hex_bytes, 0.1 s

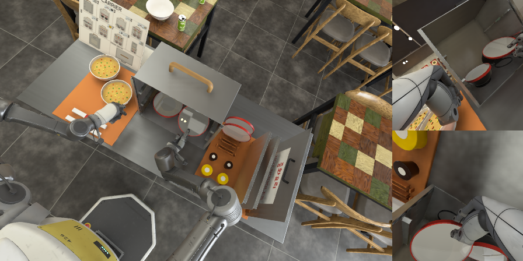R 122 989 342, 51 0 86, -5 100 4, 4, tips 16 38 135, 27 60 137, 6 57 136, -11 46 60. L -201 951 409, 33 87 37, -58 50 -65, 0, tips 22 -48 87, 19 -51 134, 7 -47 80, -11 -44 71. Base. Camera 1077, 16 93 33, 99 -17 0

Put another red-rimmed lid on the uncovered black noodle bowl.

80980D801800800800FFF800800800800800800800800800800800800800800800800800800FFF800800800800800800800800800800800800800800800
